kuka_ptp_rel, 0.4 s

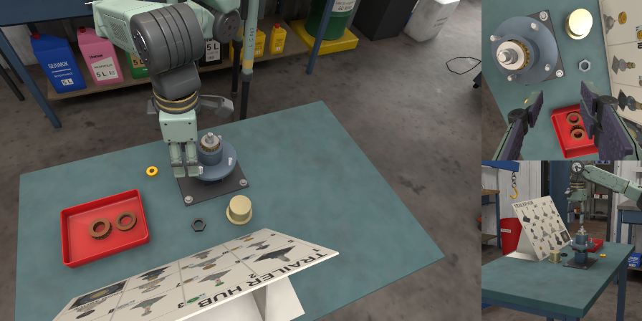R joints 51 111 -74 72 -73 111 -61, 773 -114 194, -1 0 -100, 100 -2 -1, 47. Torso joints 607. Base. Camera 1106 -88 642, -57 14 -81, 15 99 7

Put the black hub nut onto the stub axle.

PTP_REL {A1 -5.45, A2 -5.37, A3 -5.64, A4 -4.64, A5 -5.12, A6 -5.69, A7 -2.12}
